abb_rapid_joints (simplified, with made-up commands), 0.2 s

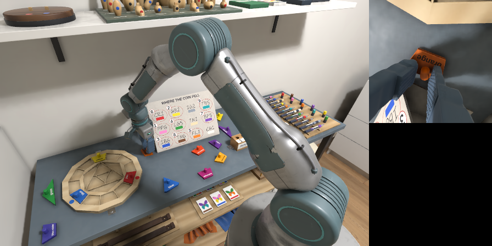R joints 0 44 93 -9 43 107, 630 -28 843, 1 -11 -99, 98 -17 3, 20. Torso joints 145. Base. Camera 68 364 1467, 53 -61 -59, -75 -66 1
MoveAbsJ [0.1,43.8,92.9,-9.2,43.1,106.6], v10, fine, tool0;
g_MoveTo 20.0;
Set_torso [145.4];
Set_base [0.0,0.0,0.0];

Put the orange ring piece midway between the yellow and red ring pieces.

g_MoveTo 8.9;
Set_base [0.0,0.1,0.0];
